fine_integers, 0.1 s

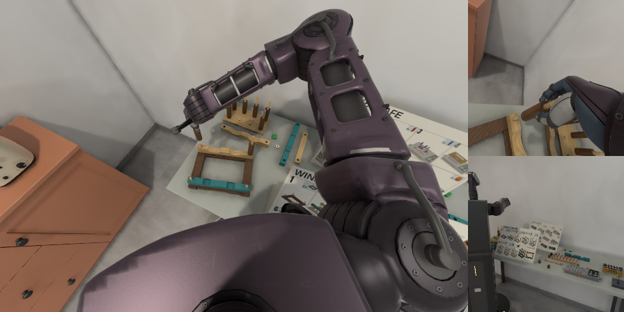R 485 39 188, 0 0 -100, 95 30 0, 17, tips 13 25 104, 20 54 105, 5 55 105, -9 35 47, -18 35 43. Base. Camera 113 -15 642, 44 -11 -89, -23 -97 0
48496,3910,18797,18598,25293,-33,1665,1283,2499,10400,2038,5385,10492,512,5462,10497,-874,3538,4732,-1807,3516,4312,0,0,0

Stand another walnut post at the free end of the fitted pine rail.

48050,4576,17152,18384,25465,-32,167,1412,4294,9800,1881,4475,10216,488,4595,10174,-891,3554,4702,-1771,3521,4321,1,2,0
